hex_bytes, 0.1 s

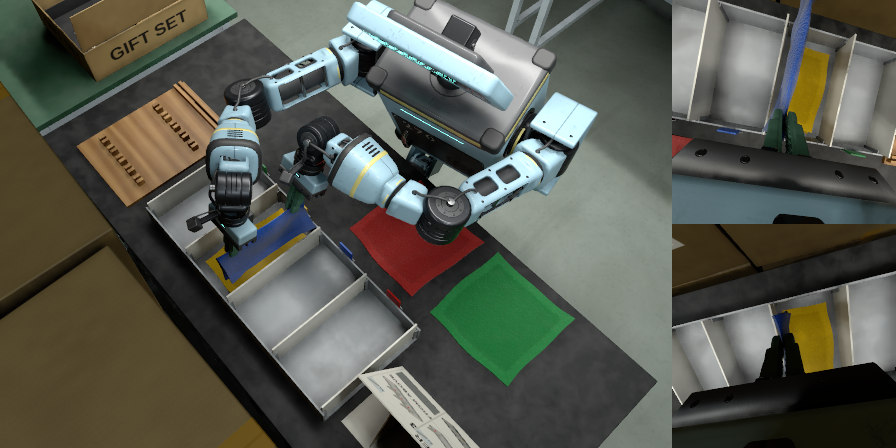R -236 1272 665, -15 98 -14, -66 0 76, 6. L -103 1272 778, -31 91 -27, -66 0 75, 7. Base. Camera 1479, 0 87 50, 100 0 0

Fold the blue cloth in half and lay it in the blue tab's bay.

800800800800800800EE9800800800800800800EDA800800800
